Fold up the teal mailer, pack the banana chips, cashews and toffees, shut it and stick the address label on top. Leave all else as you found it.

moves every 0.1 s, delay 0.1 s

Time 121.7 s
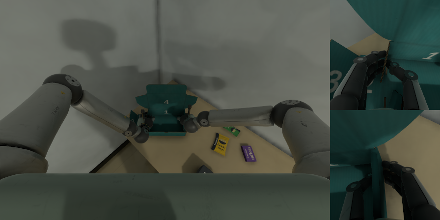C557 R538691351504578563600499495006t500479646i523501645m500502645r477504644e606592297 L473686352501558582600499500000t500508644i523496646m500493646r477491647e421579314 E500557

R500499501t500508497i500498499r500501500 Lt500484492i500508496m500509496r500509496
R499499502t500502500i500499500m500499500r500500499 L500501498t500495498i500502499m500503499r500503499
R499498501502502498500t500499500i500501500m500501500 L500500498t500501500i500499500m500499500r500499500
R498497501 L500498498
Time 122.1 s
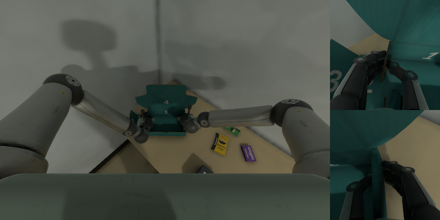C557 R538691351504577564600499495007t500478646i523502645m500502645r477505644e605592297 L473686353501558582600499500000t500509645i523495646m500493647r477490647e421579314 E500557

R498497500502502499500t500500499i500502500m500501500r500501500 L500497498t500500499m500499500r500499500
R496496500505500500500t500499500m500502500r500502501 L500497499t500500499i500500499r500499500
R495495501508498500500t500497500i500503500m500504500r500504501 L500497499t500503500i500497500m500497500r500497500
R494494502509498500500t500497500i500503500 L500497499t500508500i500491500m500493500r500494500
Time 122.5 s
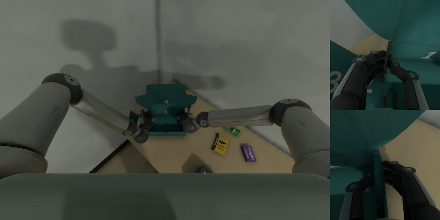C557 R537690352504575566600499494010t500477646i523503646m500504646r477505644e604591298 L473685352501558581600499500002t500510644i523493646m500491647r477489647e421579314 E500557

R495495502508498500500t500498500 L499497499t500512501i500487500m500490500r500491500
R498496501505498500500t500501500 L499498499t500509500i500488500m500491500
Li500494500
R500500499501500500500t500503500 Lt500502500
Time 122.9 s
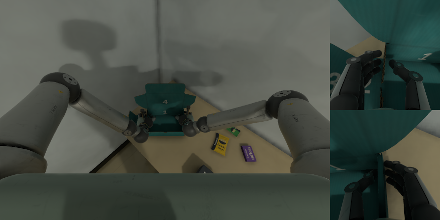C557 R536688353502568574600499498015t500475646i523507646m500507645r477509645e601586303 L473684352501558582600499500021t500520645i523480646m500482647r477481647e420578314 E500557

Rt500503500
Rt500503500
Rt500503500
hold
R500500498 L500499499
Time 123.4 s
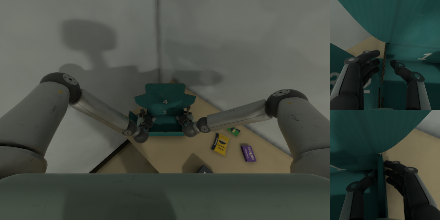C557 R535688354502567574600499498010t500479646i523507646m500507645r477509645e600587303 L473684352501558582600499500024t500522645i523480646m500480647r477480647e420578314 E500557

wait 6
R500499499
hold
L500499498
hold
hold
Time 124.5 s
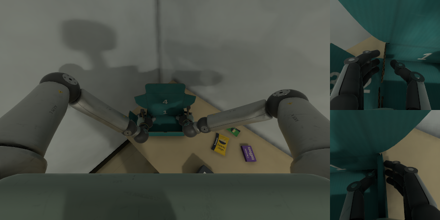C557 R535688353502567574600499498010t500480646i523507646m500507645r477509645e600587303 L473684352501558582600499500024t500522645i523480646m500480647r477480647e420578314 E500557

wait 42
Rt500504499i500501501m500501501r500503502 L500483494495500500500t500501500i500499501m500499500
R499500499499499500500t500507499i500497501m500498501r500499502 L500467489489500500500t500502500m500498500r500499500
Rt500502499m500497501 L497463490488501499500t500503500i500497500m500497499r500497499
R498500498i500500501r500496500 L493466491488502499500i500498500m500498500
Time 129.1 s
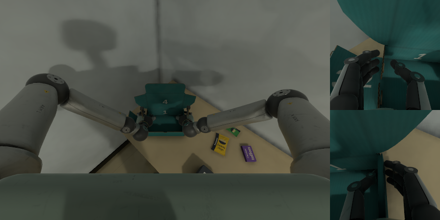C557 R535688353501568573600500498009t500481646i523507647m500508646r477510646e600587303 L473678349500564576600499500025t500522645i523479647m500479647r477479647e408578310 E500557

Rt500503499i500498499m500499500 L488472492487503497500r500498500
R499501500499499500500t500512496i500494497m500496498r500496498 L481479493485503496500
R499501500t500521491i500489495m500491495r500492496 L478484494485504495500
R499501499499499500500t500524489i500487494m500488494r500489495 L475487493485504494500t500501500
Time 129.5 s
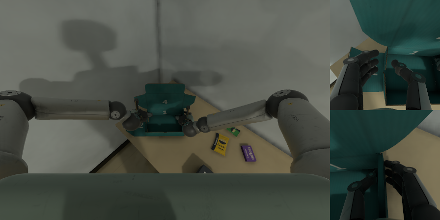C557 R535688353501569573600499499005t500483645i523506647m500506647r477507646e601587303 L467665345507580559600494496030t500524645i523477647m500477647r477477647e386578295 E500557

Rr500490495 L468492491484504493500i500499500m500499500r500499500
R500501498i500487494 L460498488483505492500t500501500
R500502499 L454502487483504491500
R500503499 L454506487484504491500
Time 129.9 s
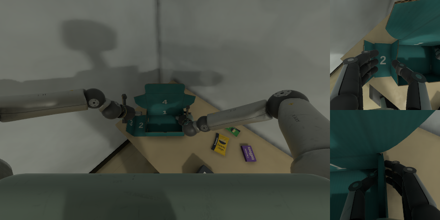C557 R535688353501569572600500500004t500485645i523506647m500506646r477506646e601587303 L454663341518590540598483493031t500525645i523477647m500477647r477476647e375571286 E500557

L466515490487503493500
R500504498 L481524493491502495500
L493521496495501497500
L499509498
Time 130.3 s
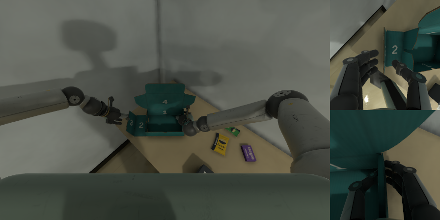C557 R535688354501569573600499500004t500485645i523506647m500506646r477506646e601587303 L439671336530593520596471494031t500525645i523476647m500476647r477476647e369570276 E500557

L501501499
hold
hold
hold
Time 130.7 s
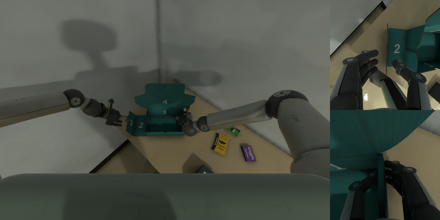C557 R535688354501569573600500500004t500485645i523506647m500506646r477506646e601587303 L439672336530593520595470494031t500525645i523476647m500476647r477476647e369570276 E500557

hold
L502499500
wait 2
L505509498500500501500t500499500i500501500m500502500r500501500
L509520497t500496500i500505500m500505500r500505500
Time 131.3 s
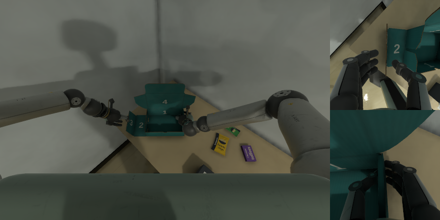C557 R535688354501569573600500500004t500485645i523506647m500506646r477506646e601587303 L439673337530593520595471494031t500525645i523476647m500476647r477476647e370571277 E500557

L511525497t500497499i500502499m500502499r500502499
L510522497500499501500t500492498i500504499m500504499r500504499
L506513498t500498500i500502500m500502500r500502500
L502504499t500497500m500502500r500502500
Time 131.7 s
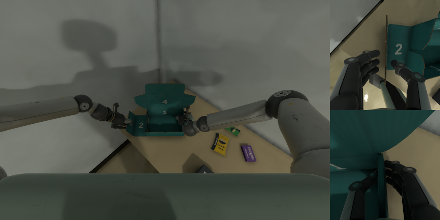C557 R535688354501569572600500500004t500485645i523506647m500506646r477506646e601587303 L443682335529594520596472495024t500522644i523480646m500480646r477479646e373576280 E500557

Lt500493498i500504499m500505499r500505499
Lt500499501i500502500m500502500r500502500
Lt500497501i500504500m500504500r500504500
Li500503501m500503501r500503501
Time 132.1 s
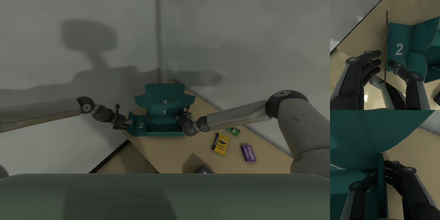C557 R535688354501569573600500499004t500485645i523506647m500506646r477506646e601587303 L444683335528594520596472495016t500517644i523483646m500483646r477483646e373576281 E500557

Lt500496500i500504500m500504500r500504500
Lt500495500i500505500m500505500r500504500
Li500505500m500505500r500505500
Lt500496500i500505500m500505500r500504500
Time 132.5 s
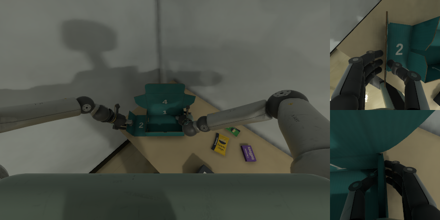C557 R535688354501569573600500500004t500485645i523506647m500506646r477506646e601587303 L444683335528594520596472495008t500514645i523488646m500488646r477487646e373576280 E500557

Rt500521490i500486494m500487494 Lt500496500i500505500m500505500r500505500
Lt500496500i500505500m500505500r500505500
Lt500501500i500501500m500504500r500505500
Lt500499500i500501500m500501500r500501500
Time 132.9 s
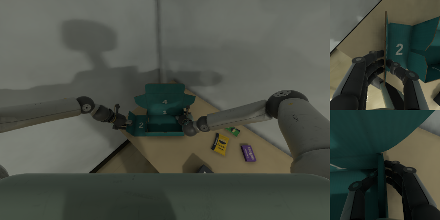C557 R535688354501569573600500499004t500485645i523506647m500506646r477506646e601587303 L443683335528594520596472495000t500511645i523491647m500493647r477493647e373576280 E500557

Lt500493497i500504498m500503498r500502499
Lt500487494i500507497m500505497r500504498
Lt500485492i500508496m500507496r500505497
Lt500486493
Li500509497m500508497r500505498
hold
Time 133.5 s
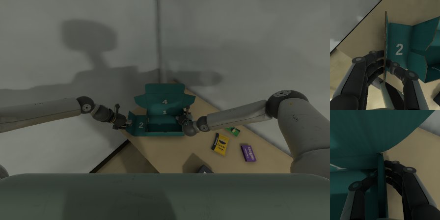C557 R535688354501569573600500499004t500485645i523506647m500506646r477506646e601587303 L444683335528594520596472495000t500509644i523492647m500494646r477495645e373576280 E500557

hold
L509489499500499507500
L517480499500497514500e520493530
L522476500500497518500
L524478500499497518500
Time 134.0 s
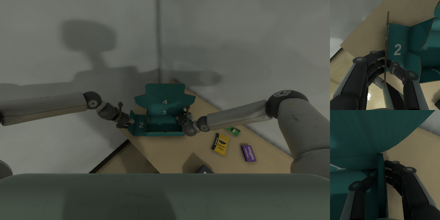C557 R535688354501569573600500500004t500485645i523506647m500506646r477506646e601587303 L449677335512597521599488498000t500509644i523493647m500494646r477494646e380574290 E500557

L526479500499496518500
L527482500500496518500i500506497r500507497e562490550
L529485500500497517500e570481548
L530486500500497515500e574476541
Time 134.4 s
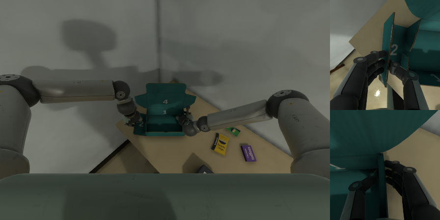C557 R535688354500569572600500500004t500485645i523506647m500506646r477506646e601587303 L459670335486597520599514503000t500510645i523495646m500494646r477492646e405570310 E500557

L530489500500497513500i500503498r500509496e570479530
L530492500500498511500e567481521
L531497500500498507500e563481514
L531500500501498505500e556483508
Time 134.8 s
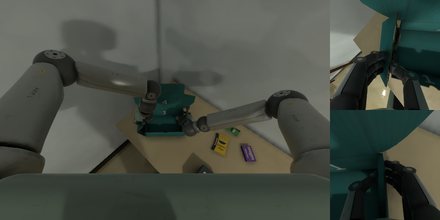C557 R534688354501569572600500500004t500485645i523506647m500506646r477506646e600587303 L469666335470594519596529506000t500511645i523495645m500494646r477491646e426563319 E500557

Re500505498 L532503500501499503500i500501500m500507497r500509497e552485503
L528505500t500488495m500506498r500508498e543487501
L506503500501500495500t500495498m500503499r500504499e501489501
L482501499501501489500t500500499i500500499m500502500r500503500e458490500
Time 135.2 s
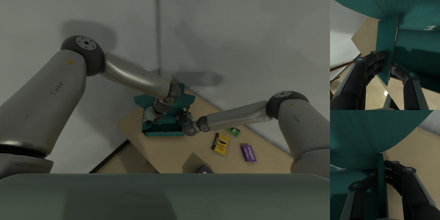C557 R534688354500569573600500500004t500485645i523505647m500506646r477506646e601587303 L480665336465592519594535507004t500512646i523495646m500491647r477487647e449554321 E500557

Rr500491496 L467500499501502485500t500500499m500501499r500502499e431487496
L463498499501503483500t500500499i500499500r500501500
L463496499501504480500t500500499i500499500m500499500r500499500
L464494499501504477500t500502499i500497500m500497500r500497500
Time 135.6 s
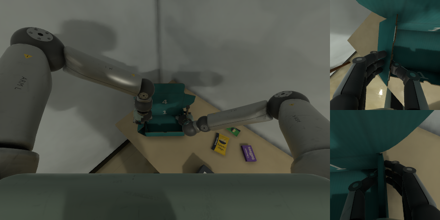C557 R534688354501569572600500500004t500485645i523505647m500506646r477506646e601587302 L467665335485597520599515503004t500513645i523494645m500491646r477488646e426549319 E500557

L471484499501504475500t500506499i500492500m500492500r500494500
L479476499501505476500t500509500i500488501m500489500r500491500
L490482500501503485500t500511500i500485501m500488500r500489500
L498493500500501495500t500510500i500487501m500489500r500490500
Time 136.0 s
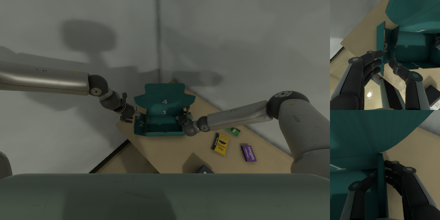C557 R535688354501569572600499499004t500485645i523505647m500506646r477507646e602587303 L457658335519596521598481497018t500519645i523486646m500483646r477481647e388548300 E500557

Li500491501
Lr500497500
R501504499
hold
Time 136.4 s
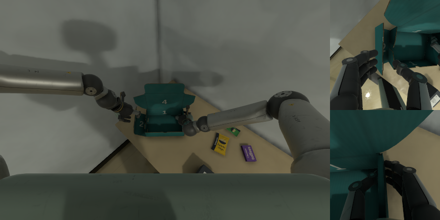C557 R534688354500569572600500500004t500485645i523505647m500506646r477506646e601587302 L457657335521596520598479496035t500527645i523475647m500474646r477474647e383548297 E500557

L499500499
L499500499
L499500499
hold
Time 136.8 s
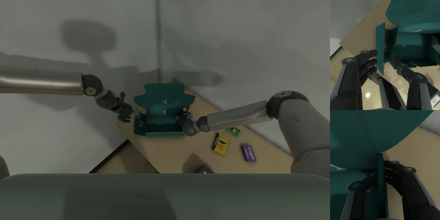C557 R535688354500569572600500500004t500485645i523505647m500506646r477507646e601587303 L456658335521596520598479496036t500528645i523475647m500474646r477474647e383548297 E500557

hold
hold
L486507502501502489500t500504500i500496500m500496500r500497500
Re498502499 L473514506503505478500t500505500i500495500m500495500r500496500e454529446
L469521507505506474500t500504500m500496500e459539443
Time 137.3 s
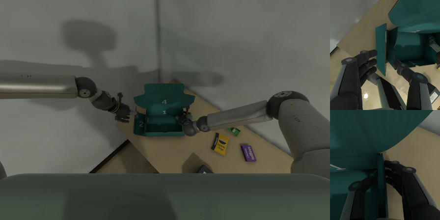C557 R534688353500569572600500500004t500485645i523505647m500506646r477506646e600588302 L452660336531593520595469494039t500529645i523473647m500472646r477472647e378550292 E500557

L475525508506505475500
L486530509507504480500
L498530509507502486500
L512520508505498491500
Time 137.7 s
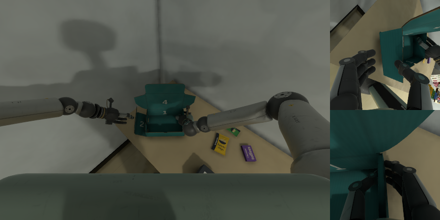C557 R535689354501569572600500500004t500485645i523505647m500506646r477507646e602588302 L446672340561576524579442484044t500532645i523470647m500470647r477470647e368564277 E500557

L523505508503495495500
L530496507502494498500
L534494506501494498500
L534495506501493499500
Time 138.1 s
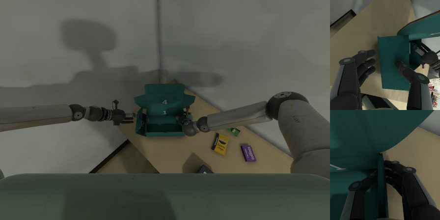C557 R535688354501569572600500500004t500485645i523505647m500506646r477507646e602588302 L456674344564570531576436486044t500532645i523470647m500470647r477470647e371571279 E500557

L531497507502491501500
Ri500486493m500487493r500491497 L529500507503490504500
L525504507505488507500e516509518
L519507508507488511500
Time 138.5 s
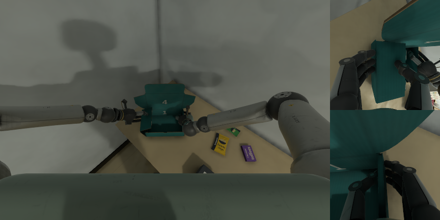C557 R535688354501569572600500500004t500485645i523505647m500506646r477507646e602588302 L469674347555571544581441496045t500532645i523470647m500470647r477469647e377575287 E500557

L513510507509488514500
L509512506510488515500
L506513504509488516500
L503512504509488517500r500502500
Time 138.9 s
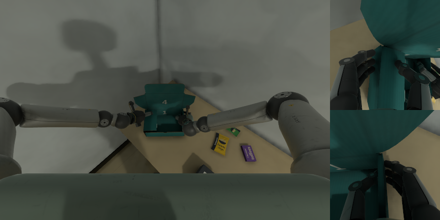C557 R535688354501569572600500500004t500485645i523505646m500506646r477506646e602588302 L473679351530573561591459504045t500532645i523470647m500470647r477469647e387582294 E500557

L501511504508488517500
L500511503506490517500e532515518
L500509503505493516500i500502500m500502500
L498508503503497513500i500505500m500505500r500499500
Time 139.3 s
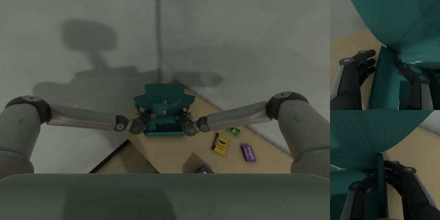C557 R534688354500569572600500500004t500484645i523505646m500506646r477506646e601588303 L473681352504570571597481514045t500533644i523470647m500470647r477470647e399588301 E500557

L496510502500501508500t500501501
L495509502498503506500i500505500m500505500r500499500
L496507501498504505500i500505500m500505500
L497507500498504504500i500505500m500505500
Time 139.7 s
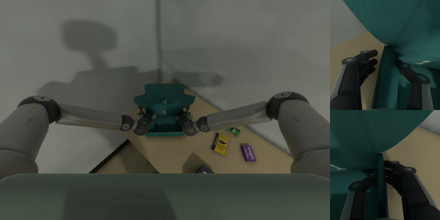C557 R534688354500569572600500500004t500485645i523505646m500506646r477506646e601588302 L472684353499571571599489512042t500534645i523475647m500475646r477469647e401590301 E500557

L498506500498504504500i500505500m500505500
L499505500498504504500i500505500m500505500
L499504500498503504500i500505500m500505500
L498504500497503503500i500505500m500505500
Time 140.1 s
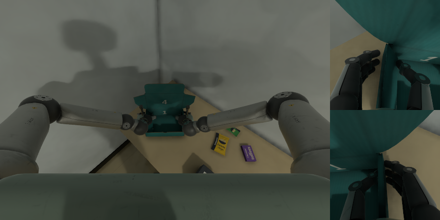C557 R534688354500569572600500500004t500485645i523505646m500506646r477506646e601588302 L472687353499573569600496506036t500535645i523482647m500482647r477469647e402590302 E500557

L498503499497503503500i500505500m500505500
L498502500499502502500i500505500m500505500
L499500500500501501500i500506500m500505500
Li500506500m500505500
